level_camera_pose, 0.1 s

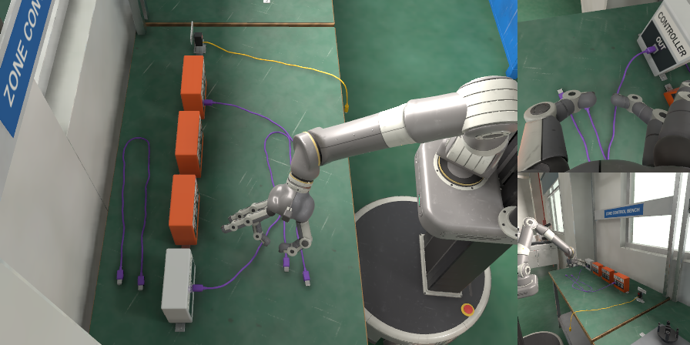R 44 1233 499, -31 77 -56, -92 -10 38, 22, tips 0 -24 158, 30 125 157, 0 22 160, -30 124 157. Camera 2192, 0 87 50, 100 -1 0
R511808375469577444408490538022t500500500i500500500m500500500r500500500

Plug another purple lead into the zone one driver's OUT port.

R515811378478577440403490523023t500500501r500500501
